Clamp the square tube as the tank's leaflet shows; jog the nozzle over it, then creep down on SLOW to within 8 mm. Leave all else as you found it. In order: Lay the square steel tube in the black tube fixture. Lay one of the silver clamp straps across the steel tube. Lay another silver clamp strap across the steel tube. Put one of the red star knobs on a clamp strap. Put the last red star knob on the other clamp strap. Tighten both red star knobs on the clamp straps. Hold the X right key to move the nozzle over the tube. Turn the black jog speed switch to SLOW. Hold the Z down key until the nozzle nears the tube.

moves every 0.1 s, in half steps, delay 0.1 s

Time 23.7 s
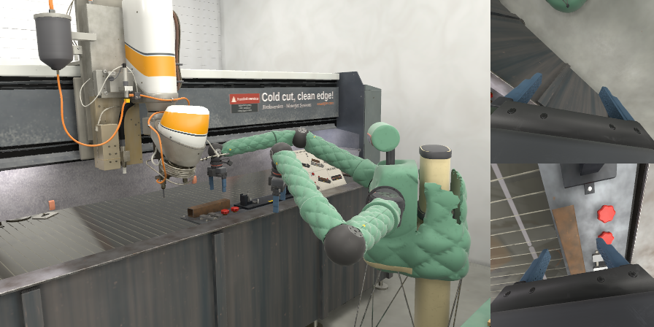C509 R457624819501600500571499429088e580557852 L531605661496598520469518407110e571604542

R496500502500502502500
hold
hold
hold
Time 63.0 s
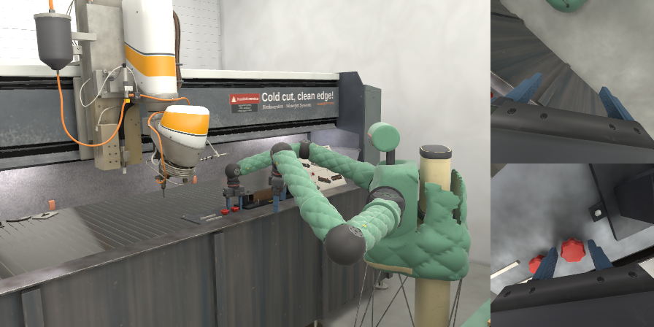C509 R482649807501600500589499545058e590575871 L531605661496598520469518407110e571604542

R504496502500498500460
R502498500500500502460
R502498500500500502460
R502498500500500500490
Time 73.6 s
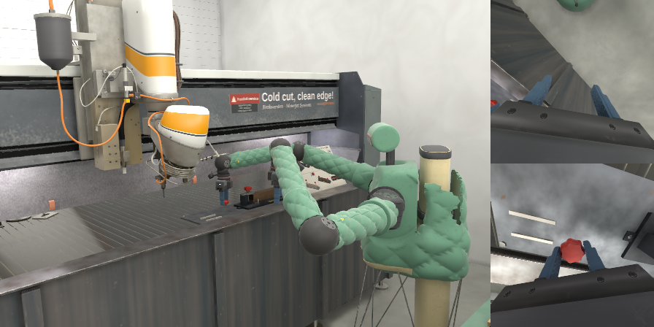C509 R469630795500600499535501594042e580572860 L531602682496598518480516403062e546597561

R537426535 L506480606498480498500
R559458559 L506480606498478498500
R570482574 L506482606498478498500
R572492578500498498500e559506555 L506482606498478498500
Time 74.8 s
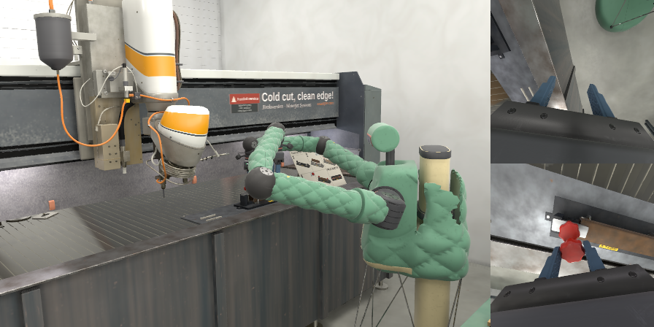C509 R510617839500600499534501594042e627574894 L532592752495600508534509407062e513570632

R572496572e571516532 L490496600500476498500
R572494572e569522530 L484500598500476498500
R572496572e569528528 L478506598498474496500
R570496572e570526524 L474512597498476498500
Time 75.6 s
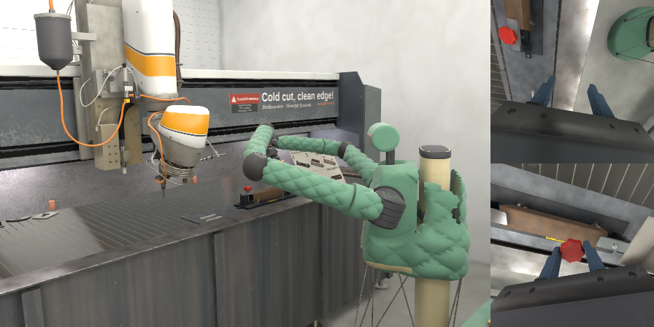C509 R542617873500600499534501594042e664585907 L522596797498600502567503426062e512566674

R567500567 L454532585498480500500
R561506561 L454532585498482500500
R541522539e532518503 L452536585500482498500
R520532516 L452538585500484498500
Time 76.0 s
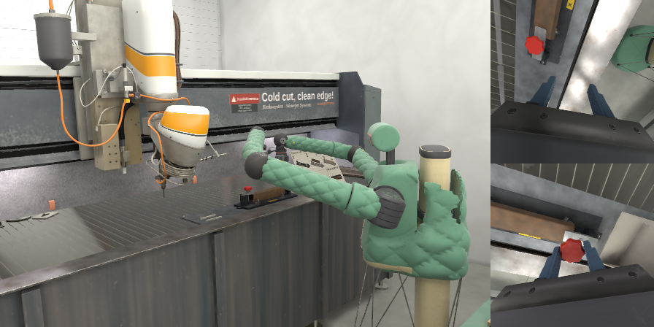C509 R555619887499600500533500594042e677591908 L512604817499600500578500437062e515569693

R506524502 L452546579500488500500
R502514498 L458552571502492502500e522534591
R502504496 L471560551
R502498496 L485564528
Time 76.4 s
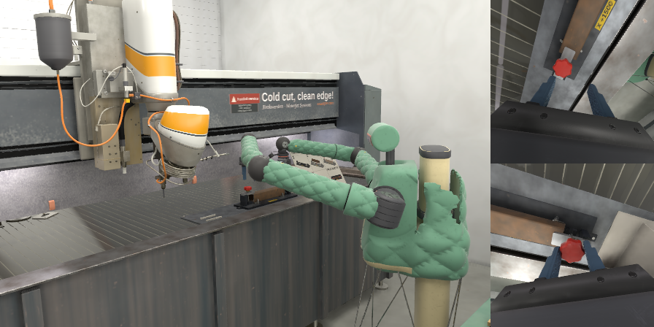C509 R556624889500600500533500594042e679593908 L503615834500600499583499444062e519576710

L492558508
L496544500
L500524496500500500500
hold
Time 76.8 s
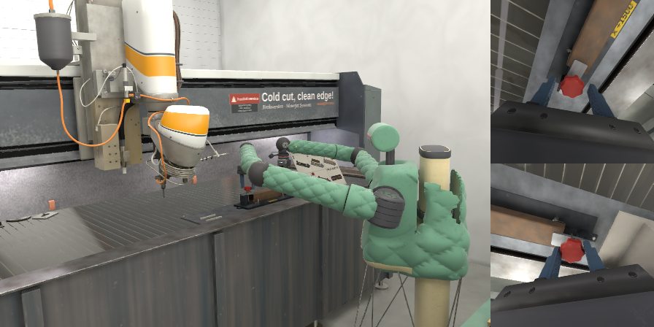C509 R556624889500600500533500594042e679593908 L501627837500600500583500444062e517582711

hold
hold
hold
hold
R500496496 L500496496
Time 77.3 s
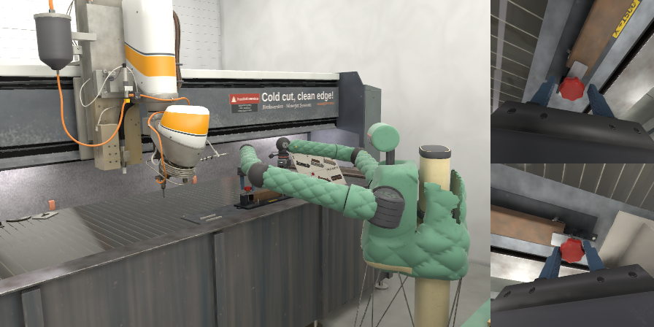C509 R556624889500600500533500594042e679593908 L501627837500600500583500444062e517582711

R500496494 L498496492
R500494494
hold
hold
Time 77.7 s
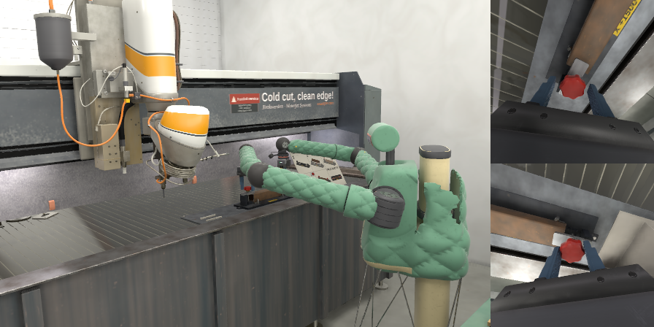C509 R556624888500600500533500594042e679592908 L501627836500600500583500444062e517582710

hold
R502498498
R502502496
R504506496
R504506498
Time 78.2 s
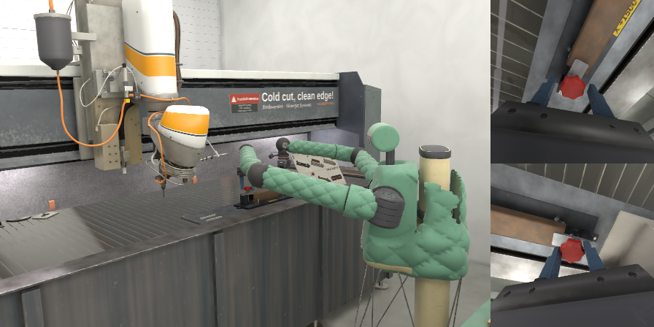C509 R556625888500600500533500594042e679593909 L501627836500600500583500444062e517582710

R502506498
R502506496
R500508498
R500504498
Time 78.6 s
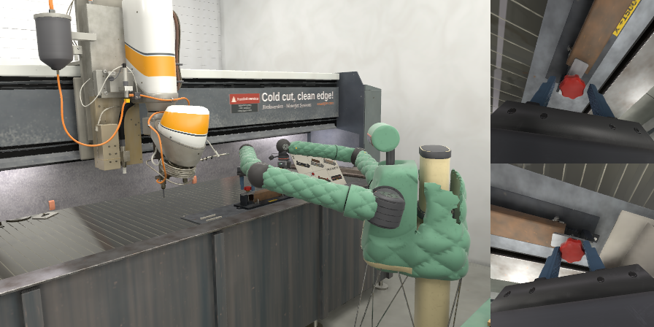C509 R556627888500600500533500594042e679594909 L501627836500600500583500444062e517582710

R502496498
hold
hold
hold
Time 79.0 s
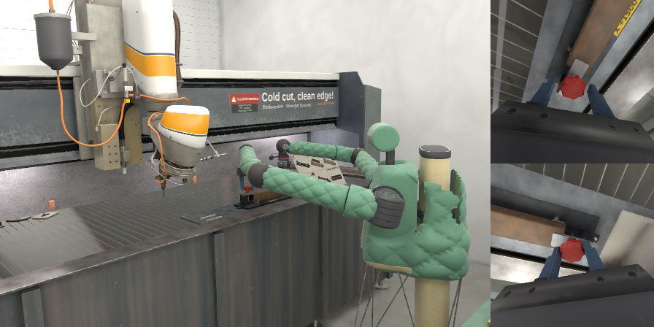C509 R556627888500600500533500594042e679594909 L501627836500600500583500444062e517582710

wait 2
R500496498500546500500 L502496496500546500460
R500496500500594500500 L502496496500592500460e502522518
R500496500500610500500 L502498498500610500460
R502496500500612500500e490494500 L502498498500612500490e504522518
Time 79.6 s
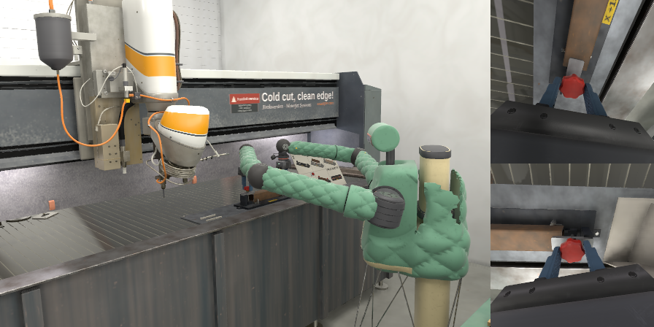C509 R556627888500600500570500571042e679594909 L501627836500600500551500414043e517584710

R502496500500612500500 L504498498500610500490
R502496500500612500500 L504498496500610500490e502522516
R500496498500612500500 L504498496500610498500
R500496498502614500500e490494500 L504498496500612498500e504518516
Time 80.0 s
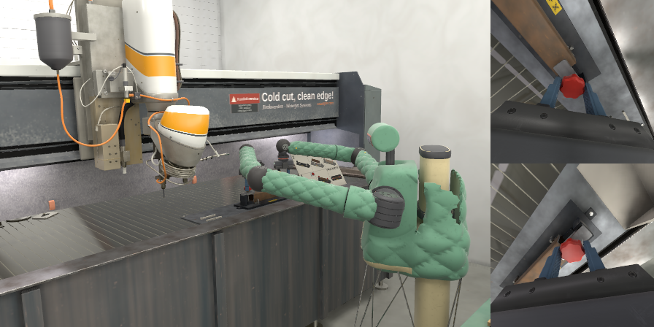C509 R556627888500600499600500495042e679593909 L500627836500600500469500405043e516587711

R500496500502610500500 L502498494500610500500
R500496500502610500500 L502498494498610500500
R500496500502612500500e490494500 L502498494498610500500e506518518
R502496500502612500500 L502498494498610500500
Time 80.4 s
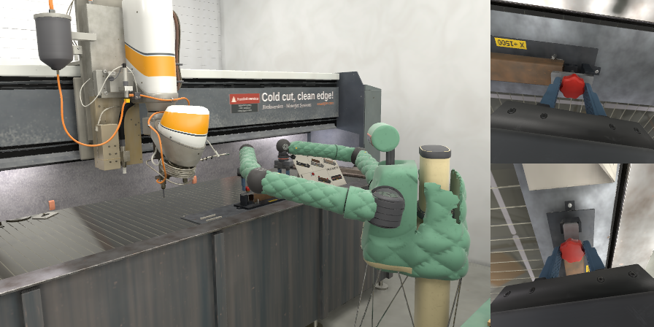C509 R557627888500600500564500423042e680592908 L501627837500600500409500459042e516589711

R502496500500612500500 L502498494498610500500e506512518
R500496500500612500500 L500498494498608500500
R500496500500610498500e488494500 L500498494498608500500
R500496500500610500500 L500498494498610500500
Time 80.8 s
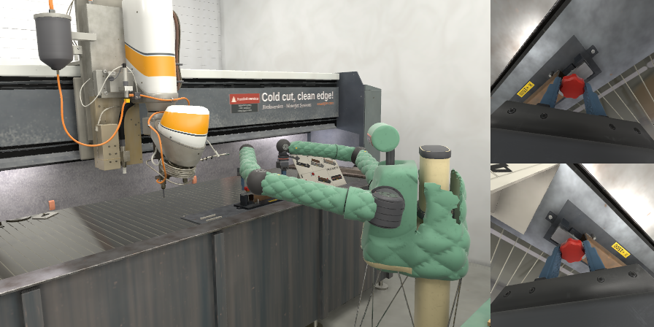C509 R557627888500600500484500401042e680591908 L501627837500600500409500541042e516591711

R500496500500610500500e492494500 L500498494500608500500e506510516
R500496500500612500500 L498498494500610500500
R500496500502610500500 L498498494498608500500
R500496500502612500500e492494500 L498498494500610502500e504512516
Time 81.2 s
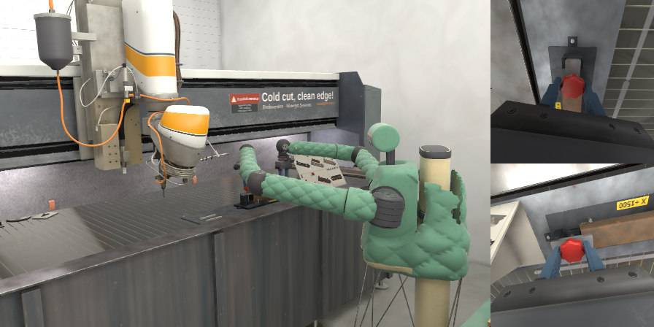C509 R557627888500600500417500444042e680591908 L501627836500600500468500595042e515593712

R500496500500614500500 L498498496500612500500
R500496500502610500500 L498498496500608500500e506508518
R500496500502612500500 L498498496500610502500
R500496500500598500510e494496500 L498498496500596502510
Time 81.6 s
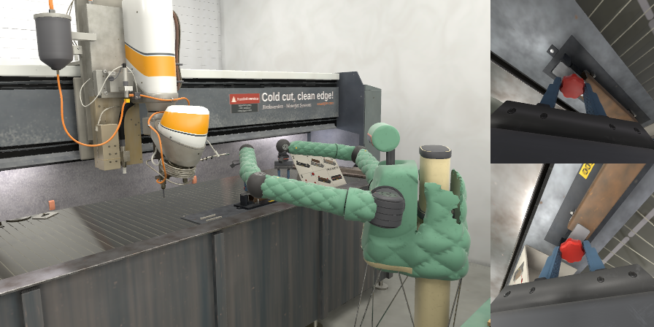C509 R556627888500600500403500524042e680590908 L501627836500600500549500587042e515593712

R500496500500518500500 L498498498500516500500
R502496500502434500500 L500498498500434500500e508498516
R502496498502400500500e490500500 L504496498500398502500
R502494496500392500500 L504492496500390502500
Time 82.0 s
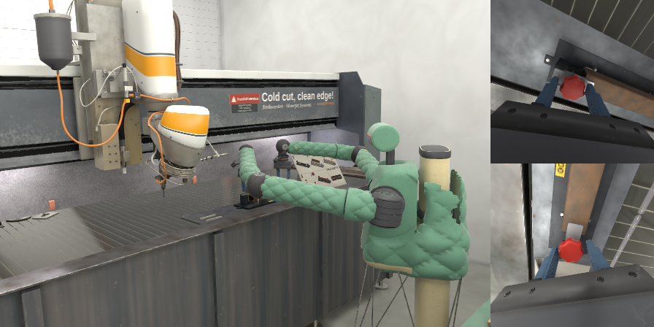C509 R556628888500600500402500519052e680591908 L501628836500600500544500590052e516592711

R502494496500390500500 L502494496500392500500
R502498496500390500500e488500500 L500498498500392500500
R500498498500390500500 L502498498500390500500e508498516
R502494498500392500500 L502496498500392500500
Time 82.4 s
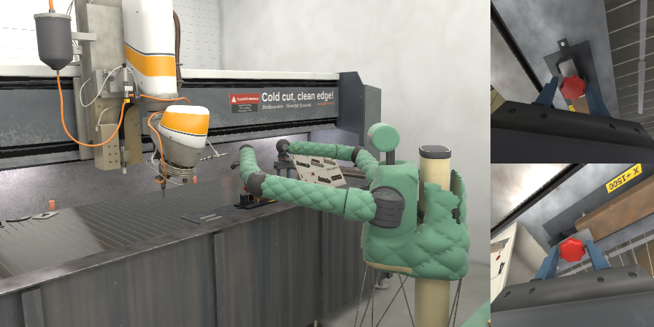C509 R556627888500600500420500440052e680591908 L501628836500600500462501593052e516591711

R502496496500392500500 L502494498500392502500
R502496498500392500500e490500502 L502496498500390502500e508500514
R502496498500392500500 L502498496502390500500
R502496496500390502500 L502496496502390500500e506500514
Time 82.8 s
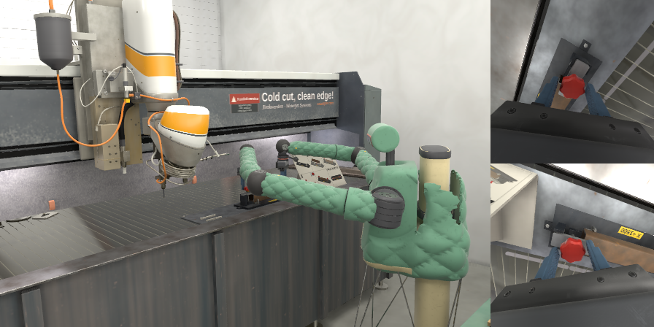C509 R556627888501600500491500400052e679591908 L501627836499600499406500534052e516590711

R500498496500390500500e490500500 L502498496500392500500
R500496498500392500500 L502496498500392500500
R500494498500390500500 L500496498500388500500e508500516
R502498498500390500500 L500496498500390500500
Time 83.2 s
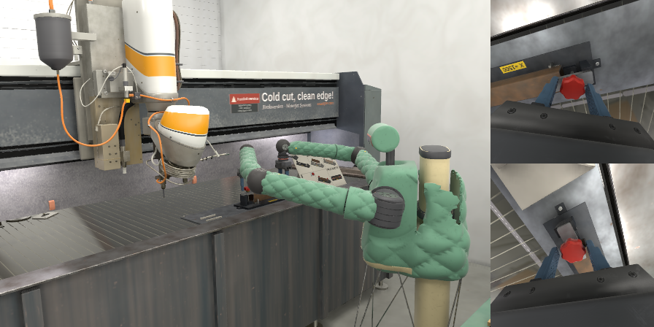C509 R556627888500600500567500426052e679592908 L501628836500600500411500454052e516588711

R502496498500390500500 L502496498502390500500e506498514
R502496496500392500500 L502498496502392500500
R502496496500388500500e488498500 L500496496500390500500
R502496496500390500500 L502498496500390500500
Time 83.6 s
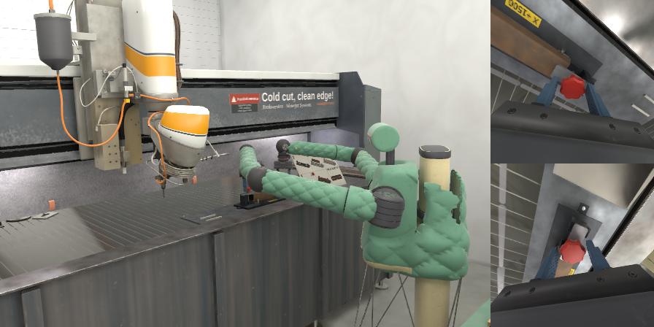C509 R556627888500600500600500501052e680593908 L501628836500600500475500403052e516586711

R500494498500392500500 L502496498500390500500e508496516
R502498498500392500500 L502496498500392500500
R502496498500388500500 L502496498500390502500e510492514
R502498498500400500500 L502498496502400502500
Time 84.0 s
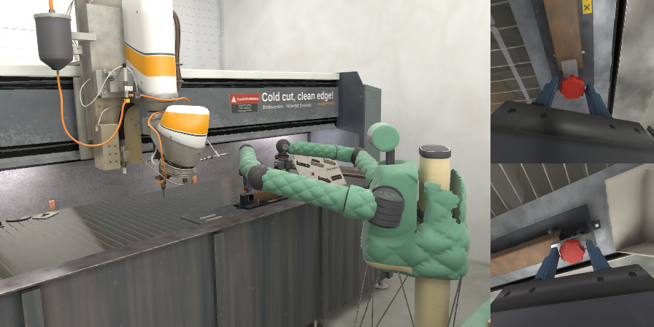C509 R557627888500600500567500575052e680594909 L501628836500600499555499417052e517583711

R500494496500436500500 L502494496502436500500
R500494496
L502496498500496500500
hold
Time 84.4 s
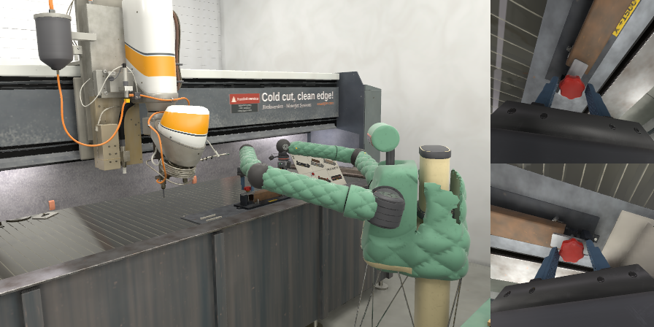C509 R556627888500600500533500594052e679595909 L501627836500600500583500444052e517583710

hold
hold
hold
R502496496500546500460e492494500 L500498496500548500460
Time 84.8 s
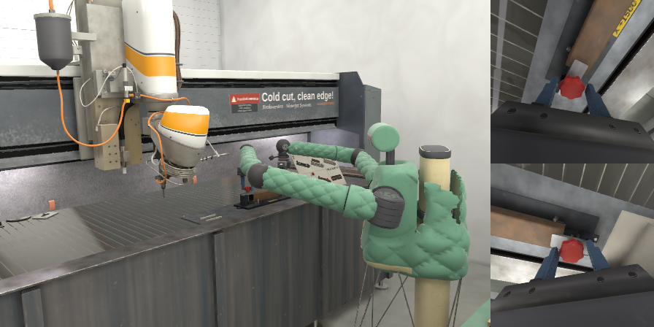C509 R556627888500600500534500594052e679595909 L501627836500600500583500444052e517583710

R502496498500592500460 L500498498500594500460
R500496498500608500460e490492500 L502498498500608500460e504524518
R502496500500608500490 L502498498500608500460
R500496500502612500490 L502498498500610500490e504520518
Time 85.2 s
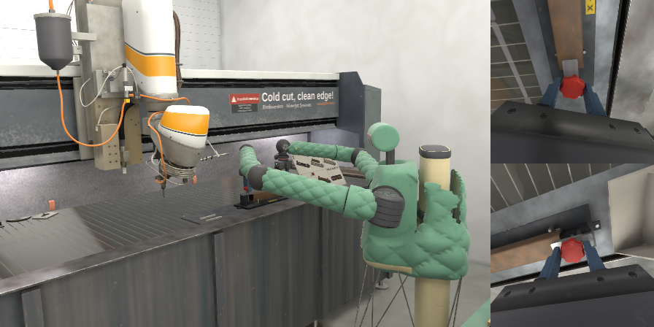C509 R556627888500600500589500546043e679593909 L501627836500600500521500402043e516586711

R500496500502612500490 L502498498500610500490
R500496500500610500500e490494500 L502498496500612500490e504518518
R500496500500610500500 L502498496500612500500
R502496500500612500500 L504498496500610500500e504516518
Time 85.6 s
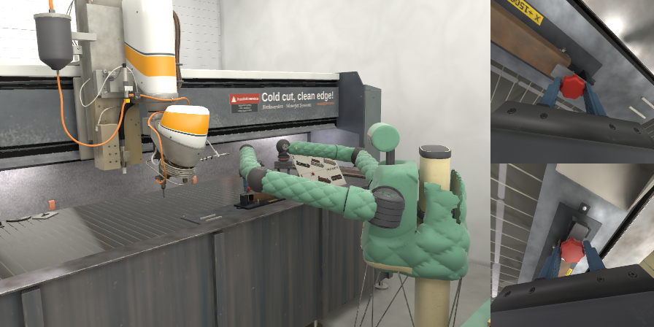C509 R556627888500600500593500464043e680593908 L501628836500600500441500419043e516588711

R502496500500610500500 L504498496498608500500
R502496500500610500500e492494500 L502498496498610500500
R500496500500610500500 L502498496500610500500
R500496500500610500500 L502498496498610500500e506516518
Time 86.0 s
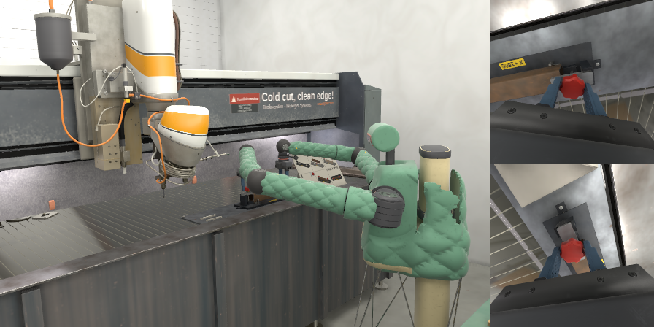C509 R557627888500600500535500406043e680592908 L501628836500600500400500490043e516590711

R500496500500608500500 L502498496498608500500
R500496500500610500500e490492498 L502498496500608500500e504514516
R500496500500612500500 L502498496500610500500
R500496500500608500500 L502498496500608500500e506510518
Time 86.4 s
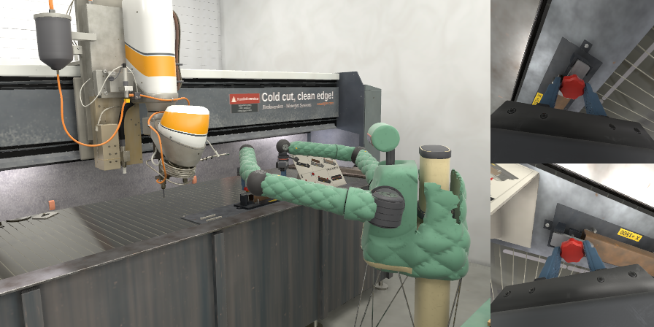C509 R557627888500600500456500410043e680591908 L501628836500600500425500566043e516592711

R500496500500612500500e490496500 L502498496500612500500
R500496500500610500500 L502498496500610500500
R500496500500610500500 L502498496500608500500
R500496500500610500500e492494500 L502498498500610500500e508512518
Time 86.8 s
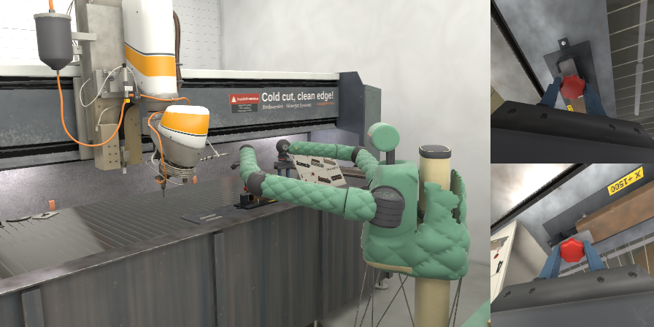C509 R556628888500600500403500474043e680591908 L501628836500600500499500600043e515593711

R500496500500610500500 L502498498500608500500
R500496500502610500500 L502498498500608500500
R500496500502594500510e490494500 L500498498500594500510e506510516
R500496500500516500500 L500498498500516500509
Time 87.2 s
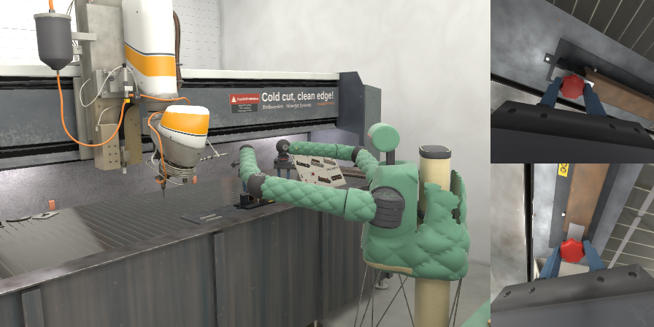C509 R556628888500600500413500550043e680590908 L501628836500600500571500571043e515594712

R502496498500434500500 L500498498500434500500
R502496496500398500500e490500500 L500498498500398500500e506502516
R502496496502392500500 L500496496500390500500
R502494496502390500500 L502494496500388502500
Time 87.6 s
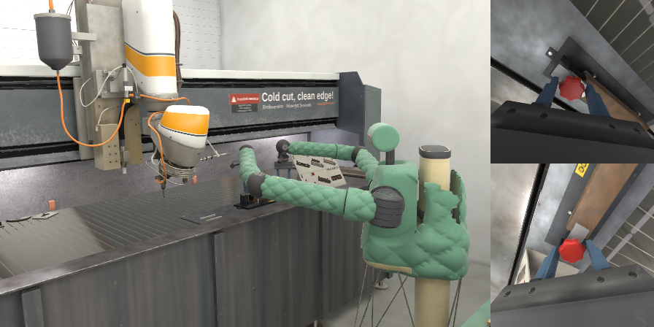C509 R556627888500600500401500488053e680590908 L501628836500600500513500599052e515593711

R502496496500392500500e490502500 L502496496500392502500e506502516
R502496498498392500500 L502496498500392500500
R502496498500390500500 L502496498500390500500e508500516
R500498498500390500500 L502498498500390500500
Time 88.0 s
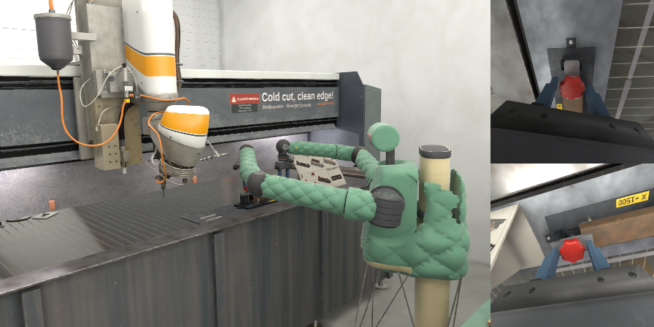C509 R557628888500600500443500418053e680591908 L501628836500600500435500576052e516592712

R500496496500392500500e492502500 L500496496500392500500e506500514
R502496496500390500500 L500496496502390500500
R502494496500390500500 L502494496502392500500e506496514
R502496498500392500500 L502496498500392500500
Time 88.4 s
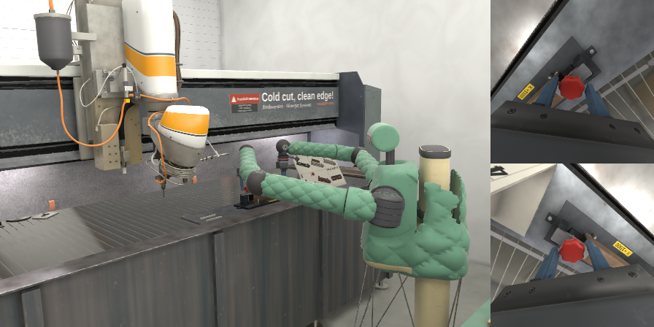C509 R557628888501600500521500402053e679592908 L501628836500600500400500505052e516590711

R502496498500390500500e492498500 L502496498500388500500
R500498498498390500500 L502498498500390500500
R500496496500390500500 L500496496500392500500e508496514
R502496498500390500500 L502498496500390500500
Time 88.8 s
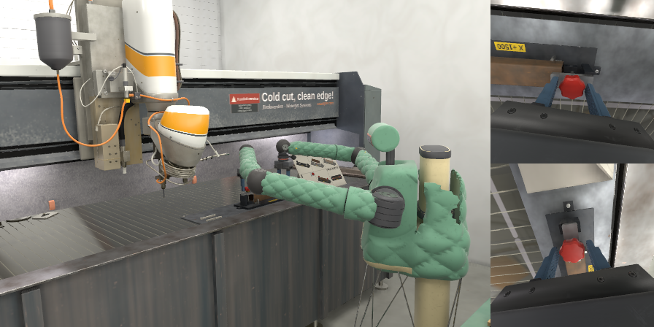C509 R556628888500600500587500451053e679593908 L501628836500600499430500428052e516588711

R502496498500392500500e488500500 L502496498500392500500
R502496498500390500500 L502496498502390500500e506500516
R500494496500392500500 L502496498502392502500
R500496496500390500500 L500496496500390500500e508496514
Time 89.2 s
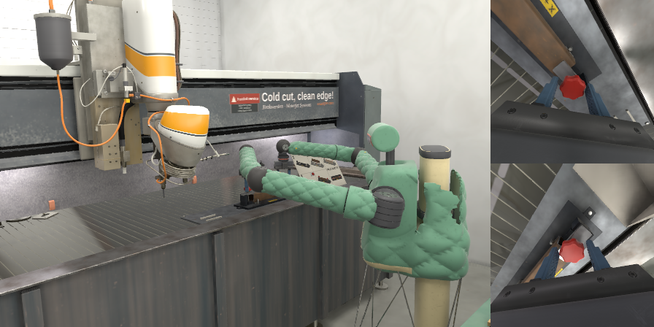C509 R557627888500600500595500531053e679593909 L501628836500600500506500400052e516586711

R502498498500390500500 L502498496500390500500
R502496498500390500500 L502496498500390500500e508498514
R502496496500400500500 L502496498502400500500
R500496496500438500500 L502494496502438500500
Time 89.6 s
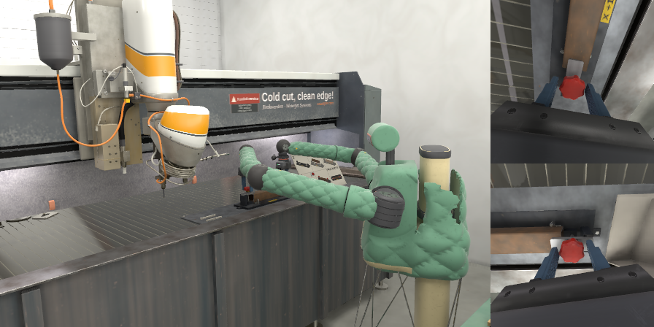C509 R557628888500600500542500591053e679594909 L501628836500600500577500436052e517584710

L502496496500478500500
hold
R502496498500500500500
hold
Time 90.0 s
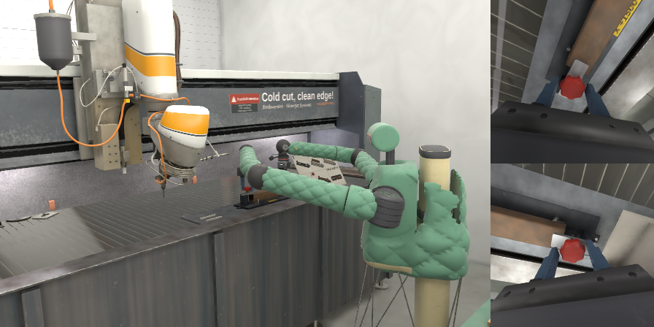C509 R556628888500600500533500594053e679595909 L501628836500600500583500444052e517584710

hold
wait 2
R502496498500546500460e492492500 L500496498500546500460e508508518
R502496498500592500460 L500496498500592500460
R502494498500608500460 L502496496500608500460
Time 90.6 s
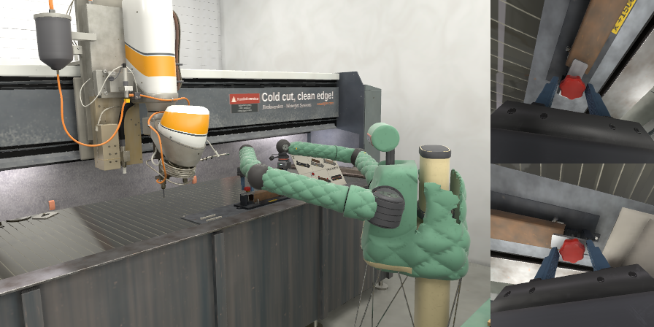C509 R557628888500600500555500583043e679594909 L501628836500600500566500425052e517584711

R500496498500608500490e490496500 L502498496500608500460e502522516
R500496498500610500490 L500498498500610500490
R502496498500610500490 L500498498500610500490e504520518
R502496498500612500500 L500498498500610500490
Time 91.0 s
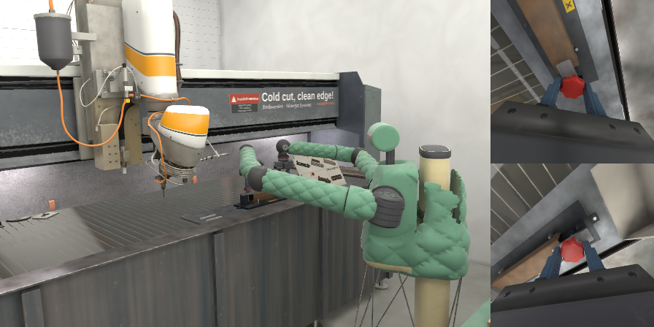C509 R556628888500600500599500515041e679593909 L501628836500600500489500401043e516587711

R502496498502608500500e490494500 L500498498500608500500e506518516
R502496498500608500500 L500498496500608500500
R502496498500610500500 L500498496500608500500e504518518
R502496498500612500500 L500498496500612500500
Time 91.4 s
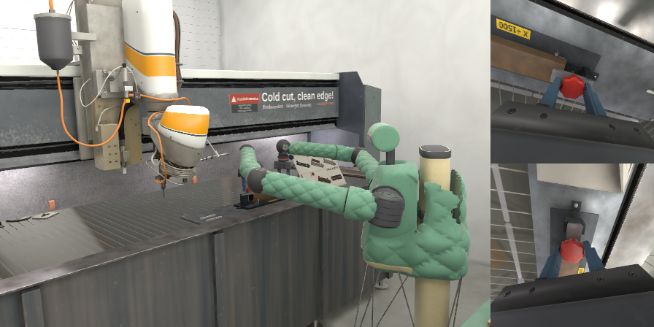C509 R556628888500600500577500437041e680593908 L501628836500600500419500441043e516589711

R502496498500608500500e490494500 L500498496500608500500e506514518
R502496498500610498500 L500498496500610500500
R502496498500608498500 L500498496500610500500e506512518
R502496498500612500500e492496500 L500498496498612500500
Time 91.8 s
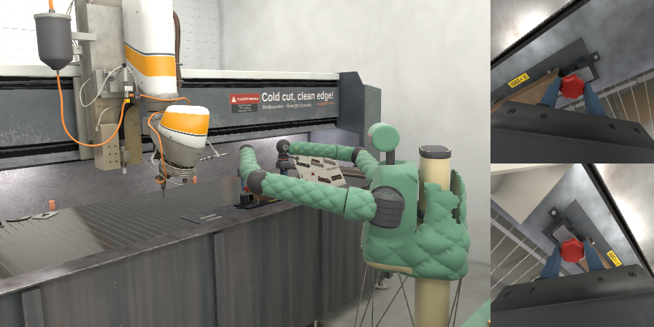C509 R556628888500600500506500400041e680592908 L501628836500600500402500520043e516591711

R502496498500612500500 L500498496498610500500
R502496498500610498500 L500498498500610500500
R502496498500608498500e490494500 L500498496500608500500e506516518
R502496498500608500500 L500498496500608500500
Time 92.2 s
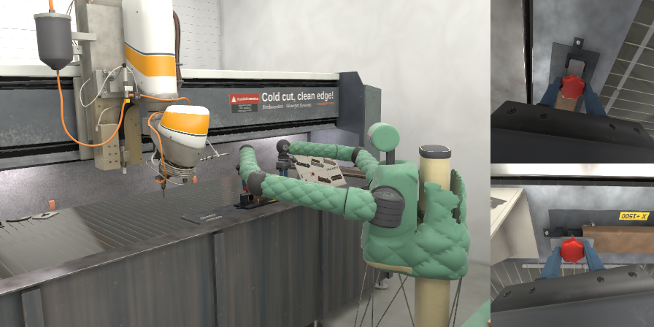C509 R556628888500600500429500430041e680591908 L501628836500600500450500587043e515592711

R502496498500608500500 L500498496500608500500e506510518
R502496498500608500500 L500498498500608500500
R502496498500610500500e492494500 L500498498500608500500
R502496498500610500500 L500498498500610500500
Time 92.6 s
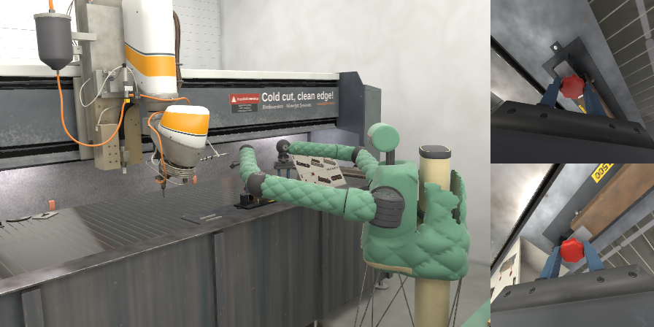C509 R556628888500600500400500505041e680591908 L501628836500600500530500595043e515594711

R502496498500592500511 L500498498500594500510e506510516
R502496498500516500500 L500498498500516500509
R500496498500434500500 L500498498500434502500
R500498498500396500500e488500500 L500498498500396502500e508500516
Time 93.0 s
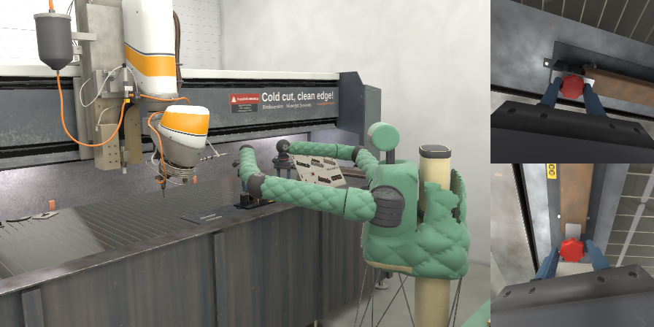C509 R557628888500600500408500539052e680591908 L501628836500600500562500579043e515594712

R500496496500390500500 L500498498500388500500
R502494496500392500500 L500498498500388500500e508500516
R502496498500388500500e488500500 L500498498500386500500
R502496498500390500500 L502496496500388500500
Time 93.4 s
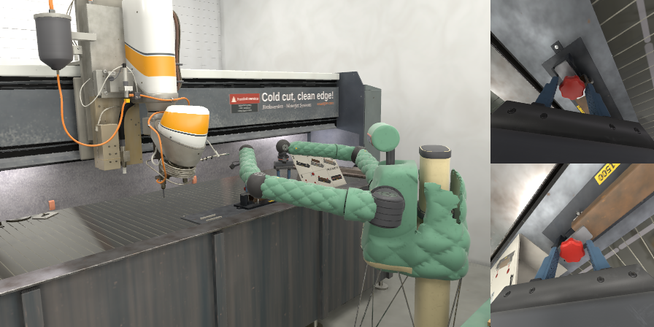C509 R556628888500600500409500458052e680591908 L501628836500600500483500599052e515593711

R502494496500392500500 L502496496500390502500e506502516
R502496496500390500500 L502496496500392500500
R502498498500390500500 L502496498500390500500e508500516
R502498498500390500500 L502498498500390500500
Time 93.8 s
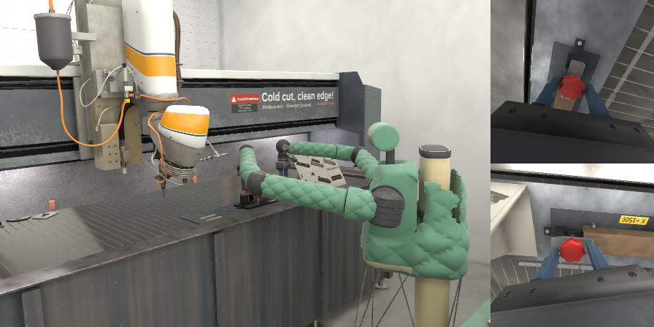C509 R557628888501600500470500405052e680592908 L501628836500600500416500554052e515592711

R500496498500390500500e492500500 L502496498500390500500e508496516
R500496496500388500500 L502496496500388500500
R502494496500390500500 L502494496500392500500
R502496498498390500500e492502500 L502498498500390500500e508500516
